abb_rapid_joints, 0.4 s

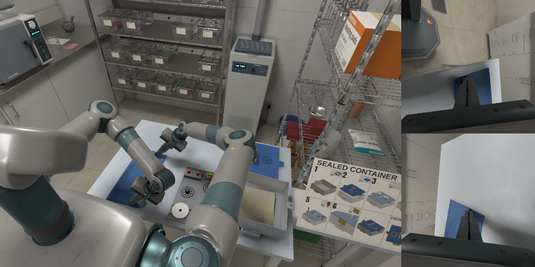R joints 83 10 -111 68 -57 38 38, 680 128 29, -1 61 -79, 1 -79 -61, 2. L joints 85 5 -119 118 88 -101 117, 381 125 29, -1 62 -79, -1 79 62, 2. Torso joints 766. Base. Camera -52 -285 912, 71 19 -68, 27 -96 2
T_ROB_R: MoveAbsJ [82.9,9.7,-110.9,68.2,-56.8,37.6,38.1], vmax, fine, tool0;
T_ROB_R: g_MoveTo 1.9;
T_ROB_L: MoveAbsJ [84.6,5.3,-118.8,117.9,88.0,-101.0,117.2], vmax, fine, tool0;
T_ROB_L: g_MoveTo 1.9;
Set_torso [766.3];
Set_base [0.0,0.0,0.0];

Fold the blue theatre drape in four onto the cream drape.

T_ROB_R: MoveAbsJ [82.7,11.4,-110.9,69.3,-56.9,37.5,37.3], vmax, fine, tool0;
T_ROB_R: g_MoveTo 2.9;
T_ROB_L: MoveAbsJ [84.3,4.9,-118.9,117.4,87.9,-101.0,117.2], vmax, fine, tool0;
T_ROB_L: g_MoveTo 2.9;
Set_base [0.0,-0.2,0.0];
